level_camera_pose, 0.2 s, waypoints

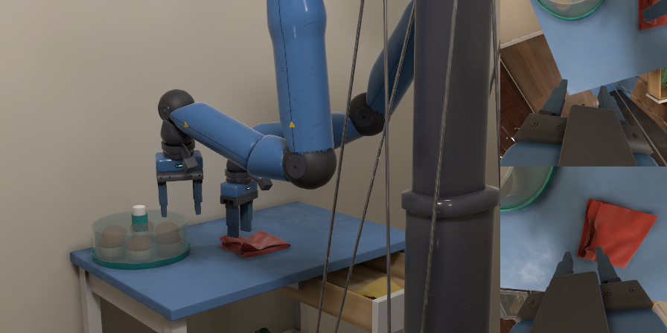R -40 516 1746, -2 100 3, 55 -1 84, 45. L -158 399 1516, -2 98 17, 99 0 17, 60. Base. Camera 1401, -1 20 98, 100 3 0
R490629687498600503555499584045 L461600629498598517599500517060 B500500500

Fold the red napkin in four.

R492629687499600502542499591045
